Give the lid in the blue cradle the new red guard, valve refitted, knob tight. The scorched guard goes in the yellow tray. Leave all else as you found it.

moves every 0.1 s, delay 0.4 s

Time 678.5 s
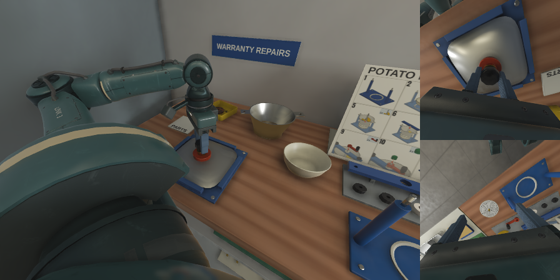C537 R620534230499600501443499582110e608512164 L494580345500600499473501596037e421536334 E555538

L500501500502557499500
L500501500502557499500
L500501500502557499500
L500501500502557499500
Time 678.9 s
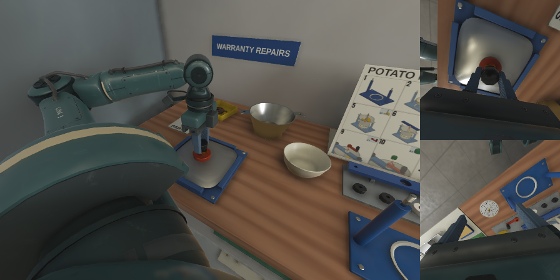C537 R620534230499600501443499582110e608512164 L494580345499600498553502585037e421537334 E555538

L500501500502558499500
L500501500501557498500e498503499
L500501500501557499500
L500501500500557499500
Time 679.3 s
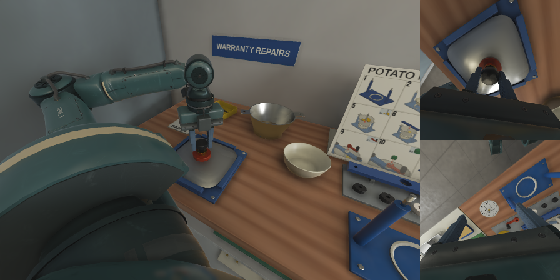C537 R620534230499600501443499582110e608512164 L494580345499600499598502518037e421537335 E555538

L500501500500557499500
L500501500500553499500
L500501500500534500500
hold
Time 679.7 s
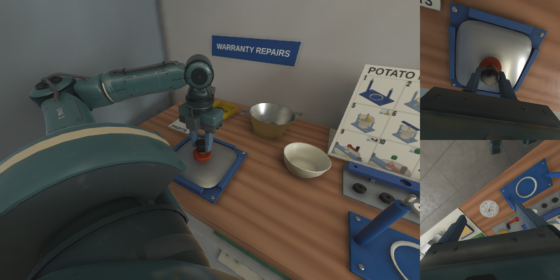C537 R620534230499600501443499582110e608512164 L494580345499600500585501447037e421537335 E555538

L500501500500502500500
hold
L500501500500500500511
L500500500
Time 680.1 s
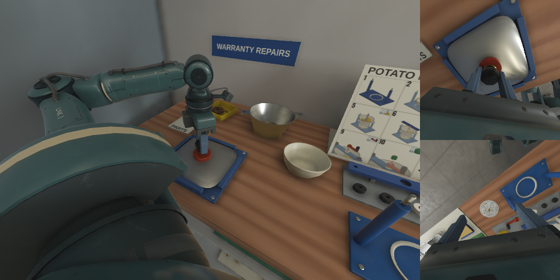C537 R620534230499600501443499582110e608512164 L494580345500600500530500405037e421537335 E555538

hold
hold
L500500500500496499500
L500500500500477499500
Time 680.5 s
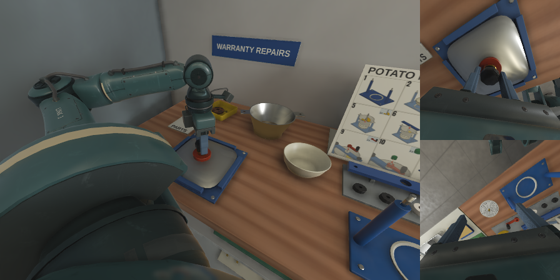C537 R620534230499600501443499582110e608512164 L494580345500600500529500404041e421537334 E555538

L500500500500456500500
L500500500499445500500
L500500500499443499500
L500500500500443499500e499503501
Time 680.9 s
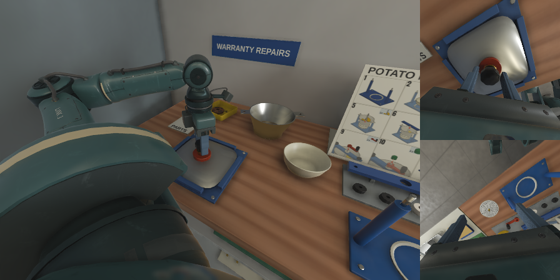C537 R620534230499600501443499582110e608512164 L494580345500600500531500405048e421537334 E555538

L500500500500443500500
L500500500500443500500
L500500500499443500500
L500500500499444499500
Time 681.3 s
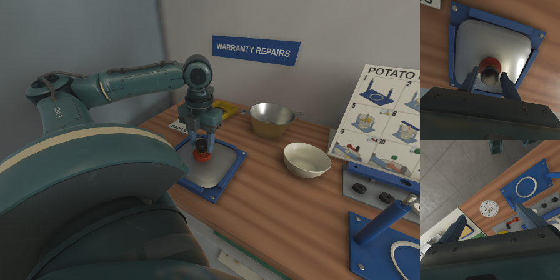C537 R620534230499600501443499582110e608512164 L494580345500600500591500459048e420536334 E555538

L500500500500443499500
L500500500500443500500
L500500500499444500500
L500500500499443499500e501502501
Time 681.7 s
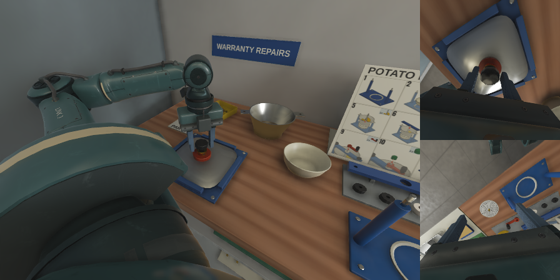C537 R620534230499600501443499582110e608512164 L494580345500600500592500539048e421537334 E555538

L500500500500443499500
L500500500500443500500
L500500500499444500500
L500500500499443499500
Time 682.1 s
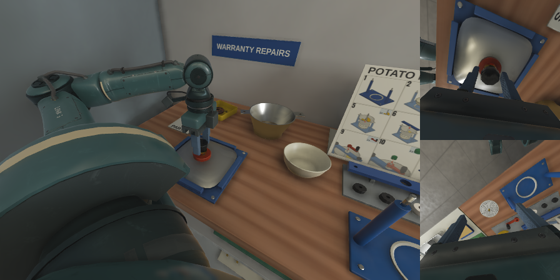C537 R620534230499600501443499582110e608512164 L494580345500600500533500594048e421536334 E555538

L500500500500443499500
L500500500500443500500
L500500500499443500500e501503502
L500500500499443499500
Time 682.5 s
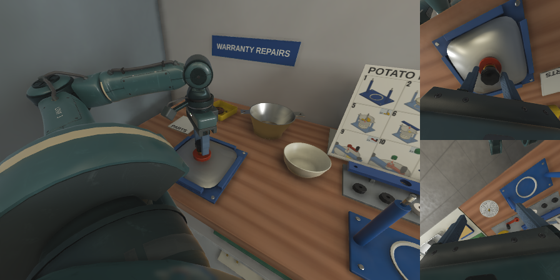C537 R620534230499600501443499582110e608512164 L494580345500600500462500593048e421536334 E555538

L500500500500443499500
L500500500500443500500
L500500500500443500500
L500500500499443499500
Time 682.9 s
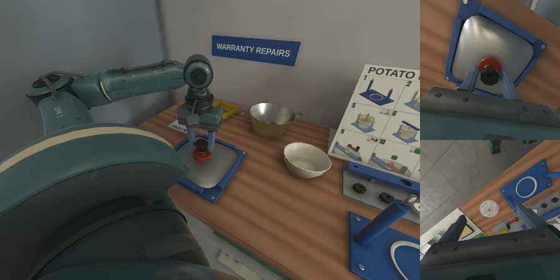C537 R620534230499600501443499582110e608512164 L494580345500600500403500524048e421536334 E555538

L500500500500443499500
L500500500500444499500
L500500500500448500500e500501501
L500500500499466500500
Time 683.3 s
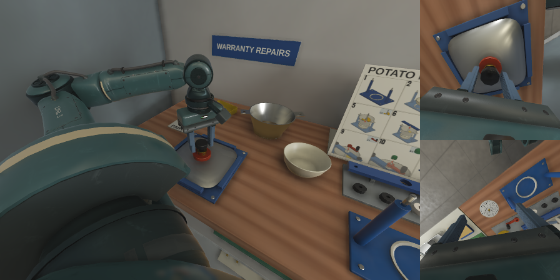C537 R620534230499600501443499582110e608512164 L494580345500600500411500454048e421536334 E555538

hold
L500500500500498500500
hold
hold
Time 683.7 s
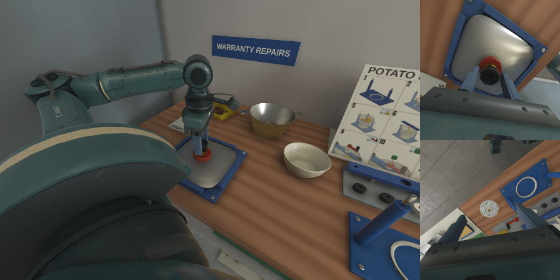C537 R620534230499600501443499582110e608512164 L494580345500600500479500402048e420536334 E555538

L500500500500500500460
L500500500500500500460
L500500500500500500460
L500500500500501500490
L500500500500504500490
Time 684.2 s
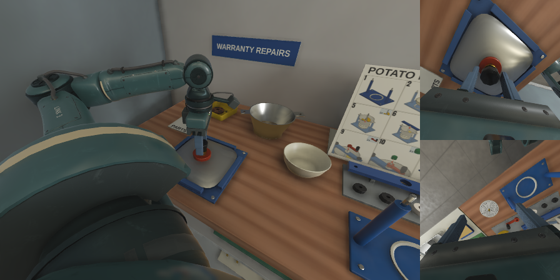C537 R620534230499600501443499582110e608512164 L494580345500600500484500401047e421536334 E555538

L500500500500523500490
L500500500500544500500
L500500500501555500500
L500500500501556500500
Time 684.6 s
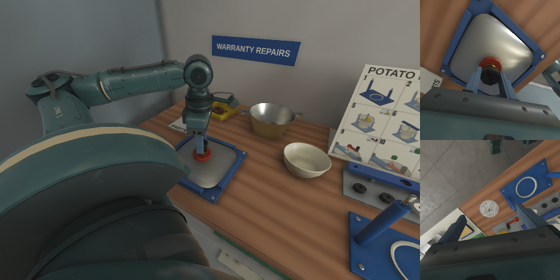C537 R620534230499600501443499582110e608512164 L494580345500600500483500401037e421536334 E555538

L500500500501556500500e501505502
L500500500501557500500
L500500500501557500500
L500500500501557500500
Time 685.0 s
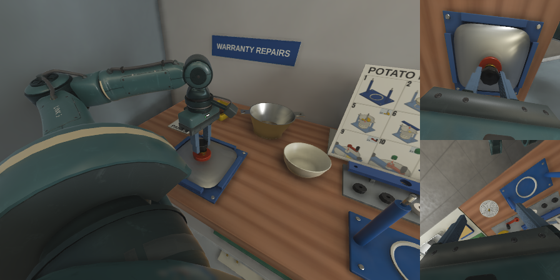C537 R620534230499600501443499582110e608512164 L494580345500600500428500430037e420535334 E555538

L500500500501557500500
L500500500501557500500
L500500500501557501500
L500500500501557501500
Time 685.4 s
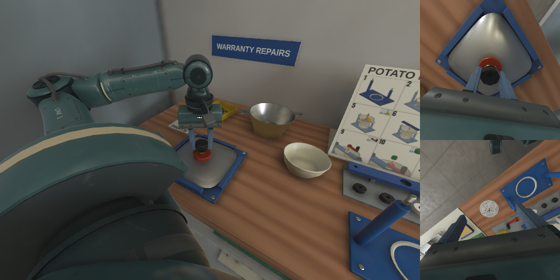C537 R620534230499600501443499582110e608512164 L494580345500600499400500506036e421537334 E555538

L500500500501557500500
L500500500502557500500
L500500500502557500500
L500500500502557500500e501502501
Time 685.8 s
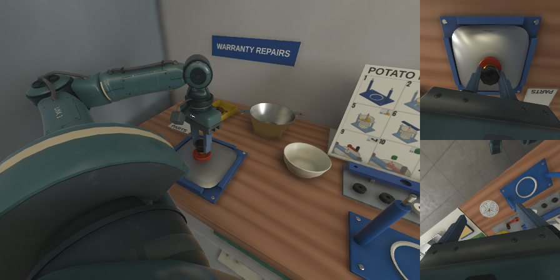C537 R620534230499600501443499582110e608512164 L494580345500600499437501578036e420536334 E555538

L500501500502557500500
L500501500502557500500
L500501500502557500500
L500501500502557500500
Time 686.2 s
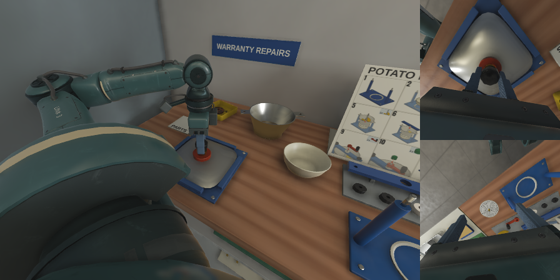C537 R620534230499600501443499582110e608512164 L494580345500600499515501599036e420536334 E555538

L500501500502557499500
L500501500502557499500e498502499
L500501500502557499500
L500501500501558499500
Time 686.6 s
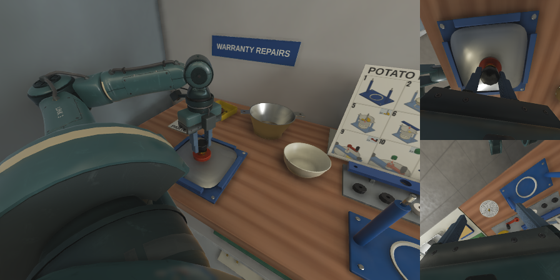C537 R620534230499600501443499582110e608512164 L494580345499600498583502556036e421536335 E555538

L500501500500557499500
L500501500500557499500
L500501500500558499500
L500501500500555500500e499503501
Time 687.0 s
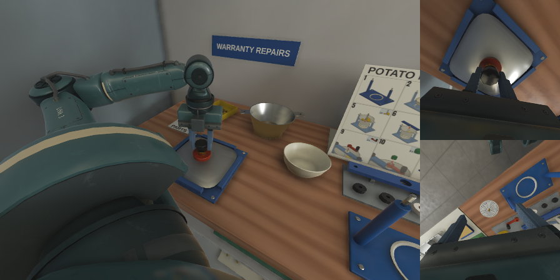C537 R620534230499600501443499582110e608512164 L494580345499600500599501487037e421537335 E555538

L500501499500536500500
L500501499500517500500
hold
hold
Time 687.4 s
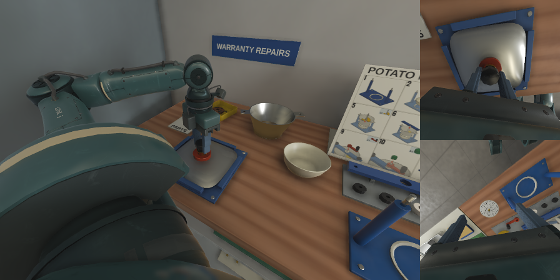C537 R620534230499600501443499582110e608512164 L494580345500600500551500414037e421536334 E555538

L500500499500503500523
L500500499500501500500
L500500499500500500500
hold
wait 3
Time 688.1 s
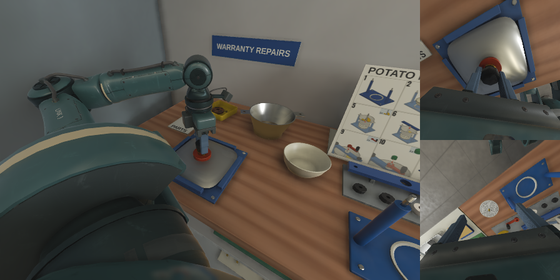C537 R620534230499600501443499582110e608512164 L494581345500600500533500406036e421537334 E555538

hold
L500493500500500500530
L500484501
L501473503501497500500
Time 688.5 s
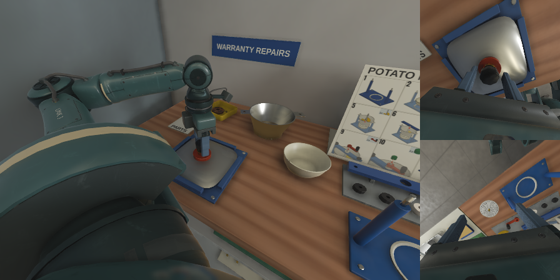C537 R620534230499600501443499582110e608512164 L494581345500600500533500406059e420537334 E555538

L501467504502494499500
L502470507504490498500
L503477510506487497500
L504482511506486497500
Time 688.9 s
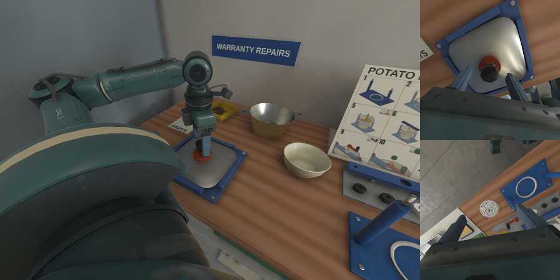C537 R620534230499600501443499582110e608512164 L494577345500600500533500406077e421537335 E555538

L504484511506486497500
L504485511506486496500
L504485511506486496500
L503486510505487496500
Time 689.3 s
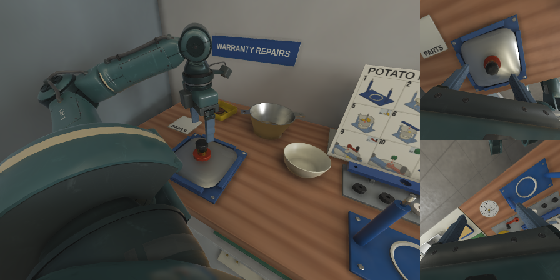C537 R620534230499600501443499582110e608512164 L495565348503600506546505411090e424537337 E555538

L502488508505489496500
L501493504503494498500
hold
L501500501500500500500
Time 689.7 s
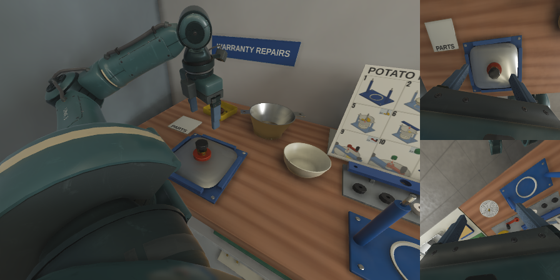C537 R620534230499600501443499582110e608512164 L497558352506599516563509423090e426537339 E555538

hold
hold
hold
hold
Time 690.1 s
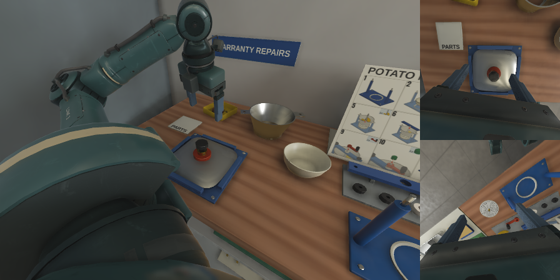C537 R620534230499600501443499582110e608512164 L498555354507598521571510430090e427536339 E555538

hold
hold
hold
hold
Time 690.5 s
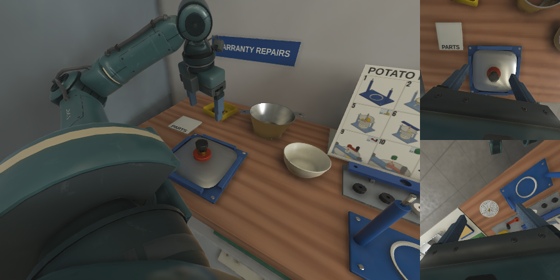C537 R620534230499600501443499582110e608512164 L498555355507598521571510430090e427536339 E555538

hold
hold
hold
hold
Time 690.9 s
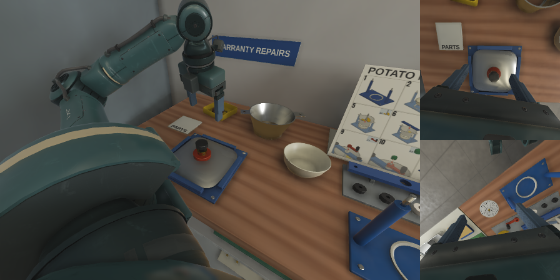C537 R620534230499600501443499582110e608512164 L498555355507598521571510430090e427536339 E555538

done
